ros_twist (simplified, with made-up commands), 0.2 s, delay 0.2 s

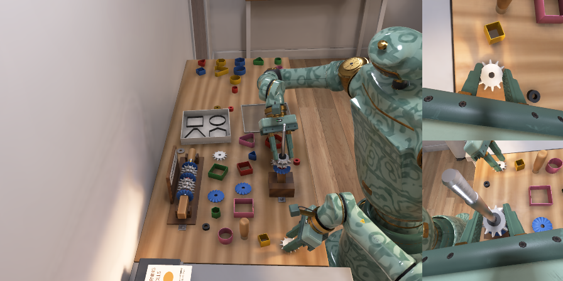R 445 -54 148, 5 71 -70, 100 -6 1, 37. L 502 166 20, 47 -30 -83, -52 -85 2, 37. Base. Camera 818 816 937, -13 -78 -61, -97 22 -6

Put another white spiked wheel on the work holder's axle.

right_twist: {linear: {x: -0.018, y: -0.113, z: 0.043}, angular: {x: 0.00, y: 0.00, z: 0.02}}
right_gripper: {position: 0.037}
left_twist: {linear: {x: -0.010, y: -0.021, z: 0.120}, angular: {x: 0.03, y: 0.03, z: -0.14}}
left_gripper: {position: 0.032}
cmd_vel: {linear: {x: 0.000, y: 0.000}, angular: {z: 0.00}}
